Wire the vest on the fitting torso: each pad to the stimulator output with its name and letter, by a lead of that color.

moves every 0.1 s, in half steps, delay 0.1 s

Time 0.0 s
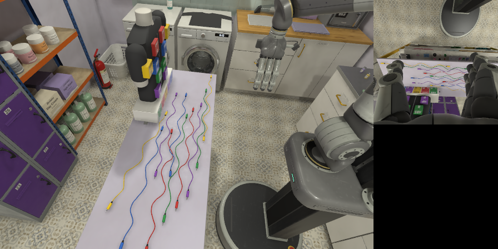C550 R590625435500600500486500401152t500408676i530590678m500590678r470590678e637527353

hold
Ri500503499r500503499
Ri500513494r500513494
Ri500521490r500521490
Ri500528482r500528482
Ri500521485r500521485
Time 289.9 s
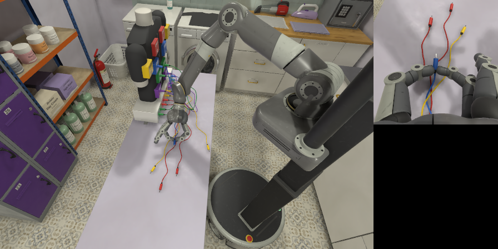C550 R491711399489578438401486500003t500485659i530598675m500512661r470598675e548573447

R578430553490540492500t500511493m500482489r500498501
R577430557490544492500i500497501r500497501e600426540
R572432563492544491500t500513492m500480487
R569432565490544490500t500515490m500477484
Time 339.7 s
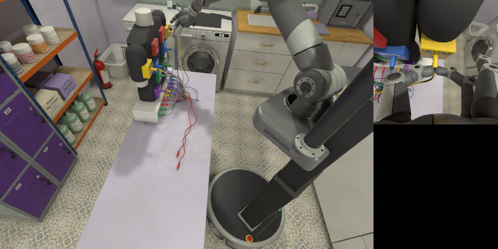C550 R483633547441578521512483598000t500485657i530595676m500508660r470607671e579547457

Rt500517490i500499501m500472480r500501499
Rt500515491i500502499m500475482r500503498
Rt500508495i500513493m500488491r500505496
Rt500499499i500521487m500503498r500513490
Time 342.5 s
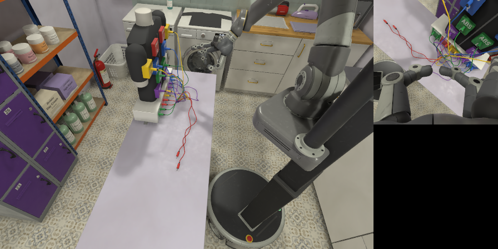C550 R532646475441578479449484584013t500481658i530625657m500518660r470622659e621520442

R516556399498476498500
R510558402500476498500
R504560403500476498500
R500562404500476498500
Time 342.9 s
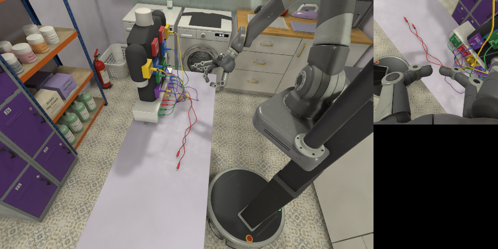C550 R535659453446578468434484573013t500481658i530625657m500518660r470622659e623524446

R495562405500476498500
R489564406500476498500
R483566408500476500500
R477566409500478500500
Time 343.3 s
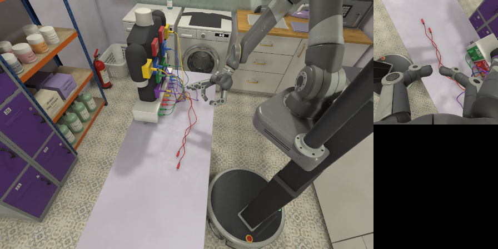C550 R534671434452578460423485562013t500481658i530625657m500518660r470622659e618533456

R470566412500478498500
R462566416500478498500
R452566418500478500500
R445566424500478500500
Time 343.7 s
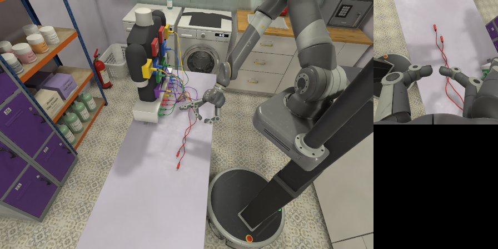C550 R526688412461578451412485546013t500481658i530625657m500518660r470622659e603548466

R437564431500478500500
R424560440502478500500
R416556448502478500500
R416548460500480500500
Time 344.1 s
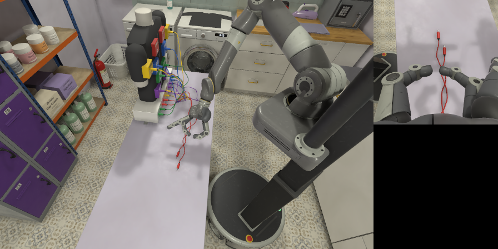C550 R511702397471578444406486529013t500481658i530625657m500518660r470622659e578563466

R427538474500486500500
R450524488
R479510496500498502500
hold
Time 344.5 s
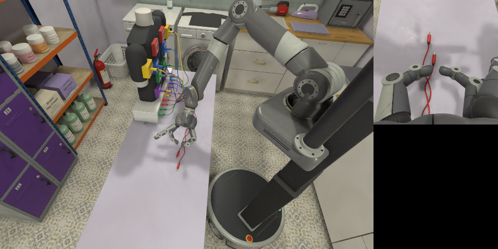C550 R498710392477578442403486521013t500481658i530625657m500518660r470622659e560571457

hold
hold
hold
R496522482500506500500
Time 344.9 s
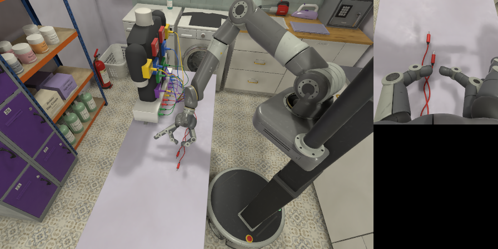C550 R498710392476578442403485520013t500481658i530625657m500518660r470622659e560572457

R493542467500510500500
R493544469500508500500
R494534481
R498524492
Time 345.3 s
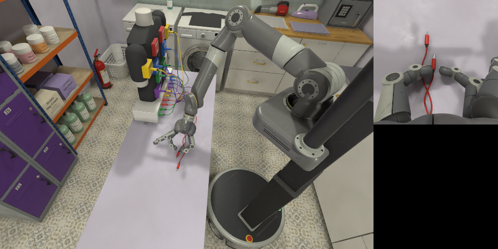C550 R496718387473578443404486525013t500481658i530625657m500518660r470622659e558580458

R502518498
R500510500502502500500
hold
hold
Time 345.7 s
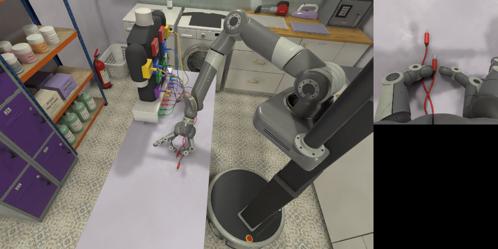C550 R496720386473578444405486526013t500481658i530625657m500518660r470622659e557583458

hold
hold
Rt500499501
Rt500504501m500495500r500502498
hold
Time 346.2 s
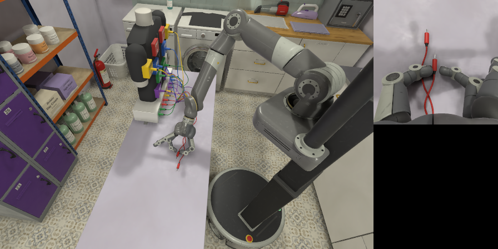C550 R496720386473578444405486526013t500481657i530625657m500518660r470622659e556583458

Rt500504500m500495500
Rt500504500m500495500
Rt500499500m500495500
Rt500503498i500499501m500493496
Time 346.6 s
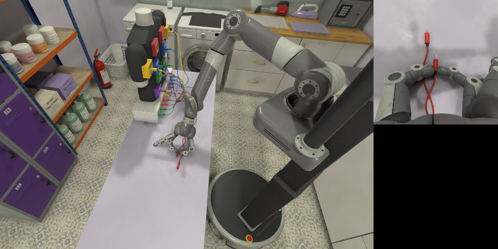C550 R496720386473578444405486526005t500485658i530625657m500513661r470621660e557583458

Rt500511493i500493506m500482488r500499500
Rt500518489m500473480r500496504
Rt500519488i500492506m500471478r500493506
Ri500492506r500493505
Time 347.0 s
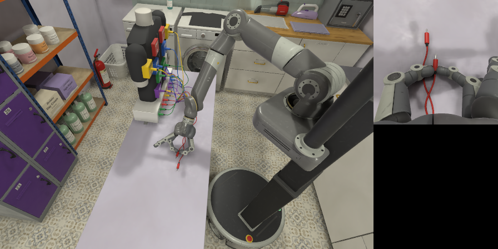C550 R496720386473578444405486526004t500484658i530620661m500512661r470618663e557583458

R502500502t500519488i500492506m500470478r500493505
R507488505498500502500i500492505r500492505
R517472511498502502500t500520487i500492505r500492505
R535454523496508503500i500492505r500492505
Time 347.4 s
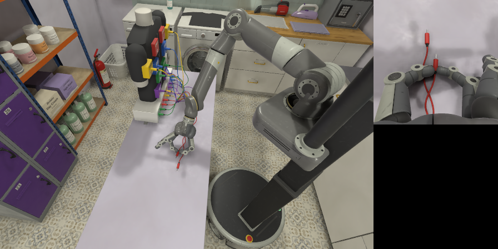C550 R496719386472578444405485526004t500485658i530611667m500512661r470612667e558583459

R552442536495514503500t500517489i500492505m500474481r500492505
R566434552495518503500t500513492i500492505m500478486r500492505
R569430565495520503500t500514491i500491504m500477484r500493503
R564430572493520504500t500516489i500494503m500474482r500497502
